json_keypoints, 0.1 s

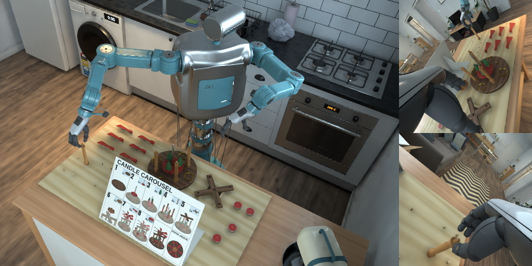R 271 -710 1067, 0 0 -100, 55 -83 0, 23, tips 15 28 125, 24 66 126, 6 66 125. L 478 -48 1181, 0 0 -100, -5 100 0, 96, tips 15 12 123, 21 -106 124, 4 -106 125. Base. Camera 1460 -623 2264, -66 27 -70, 31 95 8
{"right": {"points": [271.6, -710.0, 1186.6, 259.4, -691.7, 1066.7, 283.1, -727.3, 1066.5], "thumb": [14.9, 27.9, 124.6], "index": [24.2, 65.8, 125.7], "middle": [6.2, 65.7, 125.1]}, "left": {"points": [478.2, -47.7, 1301.5, 474.6, 10.2, 1181.5, 480.8, -105.6, 1181.4], "thumb": [15.2, 12.0, 123.1], "index": [21.2, -105.7, 124.2], "middle": [4.1, -106.2, 125.3]}, "base": [0.0, 0.0, 0.000]}

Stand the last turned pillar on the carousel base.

{"right": {"points": [272.4, -708.9, 1161.9, 259.5, -691.6, 1041.8, 283.7, -727.8, 1041.9], "thumb": [15.0, 27.9, 124.6], "middle": [6.1, 65.3, 125.0]}, "left": {"points": [478.3, -47.9, 1301.2, 474.8, 10.0, 1181.3, 480.9, -105.8, 1181.2]}}
